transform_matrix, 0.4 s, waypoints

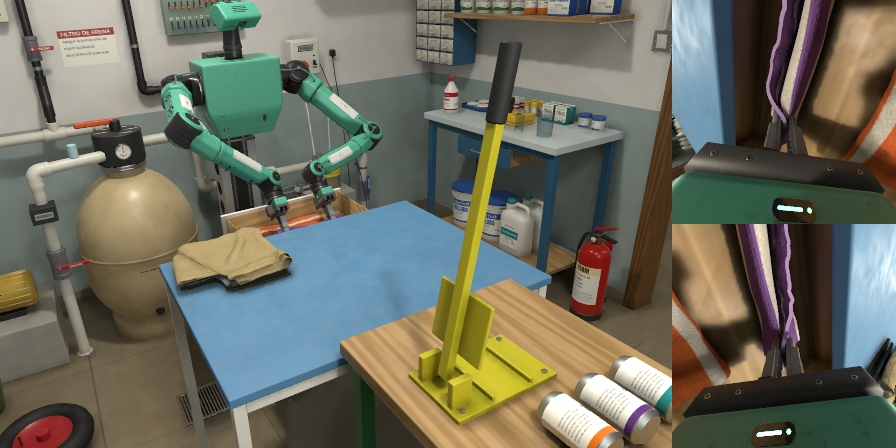R 570 -45 773, 63 0 -77, 77 0 63, 8. L 569 145 771, 64 2 -77, -77 0 -64, 9. Base. Camera 2227 -680 1586, -82 41 -41, 47 88 -5
right matrix: 0.002 0.775 0.632 0.570 1.000 -0.001 -0.003 -0.045 -0.002 0.632 -0.775 0.773; gripper: 0.008
left matrix: 0.012 -0.771 0.637 0.569 -1.000 0.003 0.023 0.145 -0.020 -0.637 -0.770 0.771; gripper: 0.009
base: 0.000 0.000 0.000

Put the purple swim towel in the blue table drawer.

right matrix: 0.001 0.804 0.594 0.549 1.000 0.001 -0.004 -0.045 -0.004 0.594 -0.804 0.747; gripper: 0.006
left matrix: 0.005 -0.804 0.595 0.548 -1.000 0.007 0.018 0.145 -0.019 -0.595 -0.804 0.747; gripper: 0.007
